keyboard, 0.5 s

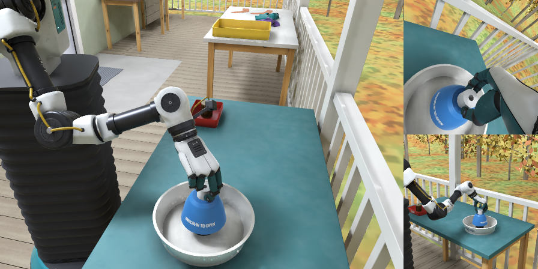R 17 501 555, 1 100 0, 61 0 -79, 30, tips 14 23 124, 24 69 125, 5 68 125, -10 42 57, -22 42 51. Base. Camera 642, 1 53 85, 100 -2 0

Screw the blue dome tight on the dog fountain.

> d1 f1 w1 e55 x15 thumb 1 2 -1 ring 0 2 -1
